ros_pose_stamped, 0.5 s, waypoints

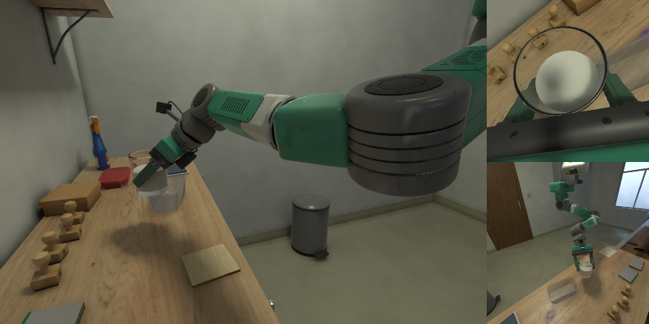R 590 -324 138, 64 -38 -67, -51 -86 0, 75. Base. Camera 563 281 334, -30 -91 -29, -95 32 -3
pose: {position: {x: 0.5899, y: -0.3244, z: 0.1378}, orientation: {x: 0.880, y: -0.243, z: 0.394, w: 0.108}}
gripper: {position: 0.0753}
base: {forward: 0.0000, left: 0.0000, turn_left: 0.000}

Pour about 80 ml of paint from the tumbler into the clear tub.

pose: {position: {x: 0.5442, y: -0.3739, z: 0.1352}, orientation: {x: 0.875, y: -0.255, z: 0.395, w: 0.118}}
gripper: {position: 0.0653}
base: {forward: 0.0000, left: 0.0001, turn_left: 0.000}
